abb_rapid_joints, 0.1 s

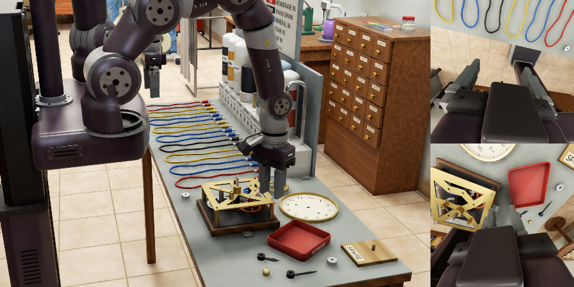R joints 0 35 31 97 -1 16 -28, 424 -187 121, 1 -1 -100, 50 -87 1, 32. L joints 43 -5 42 121 0 22 -44, 238 355 235, -1 0 -100, -1 -100 0, 94. Torso joints 790. Base. Camera -47 -1241 711, 27 88 -38, 96 -29 1
T_ROB_R: MoveAbsJ [-0.4,35.2,31.1,97.4,-1.4,15.7,-28.3], vmax, fine, tool0;
T_ROB_R: g_MoveTo 32.3;
T_ROB_L: MoveAbsJ [43.3,-4.5,41.6,121.1,0.0,22.2,-43.8], vmax, fine, tool0;
T_ROB_L: g_MoveTo 94.0;
Set_torso [789.9];
Set_base [0.0,0.0,0.0];

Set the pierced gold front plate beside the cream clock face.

T_ROB_R: MoveAbsJ [-8.3,29.8,32.0,102.8,0.3,15.5,-7.3], vmax, fine, tool0;
T_ROB_L: MoveAbsJ [43.3,-4.5,41.6,121.1,0.2,22.2,-44.0], vmax, fine, tool0;
Set_base [0.0,0.2,0.0];
